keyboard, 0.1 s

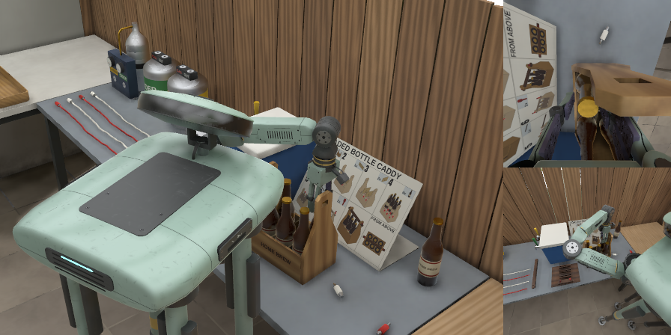R 206 1043 1477, -1 100 0, -73 -1 -68, 42. Base. Camera 1261, 0 53 85, 100 0 0

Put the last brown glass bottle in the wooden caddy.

> r11
